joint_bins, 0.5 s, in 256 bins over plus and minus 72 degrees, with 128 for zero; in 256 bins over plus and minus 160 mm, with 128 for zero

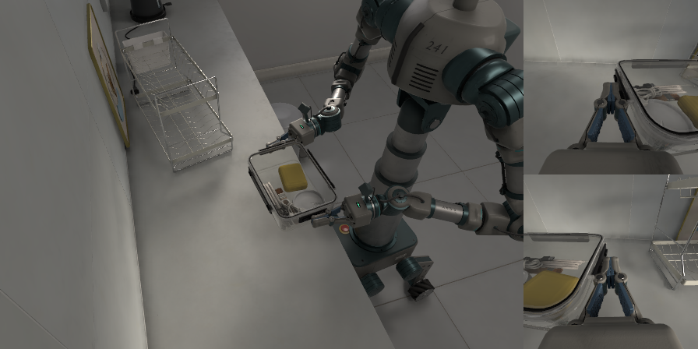R joints -11 29 -40 126 -62 -43 -106, 416 -119 940, 99 13 -8, 13 -99 0, 0. L joints -21 27 -24 127 -59 -28 -108, 416 173 939, 99 -13 -6, -13 -99 1, 0. Torso joints 426. Base. Camera 769 652 1778, -25 -61 -75, -92 39 0

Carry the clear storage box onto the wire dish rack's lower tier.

128 128 128 128 128 128 128 0 128 128 128 128 128 128 128 0 128 121 114 129
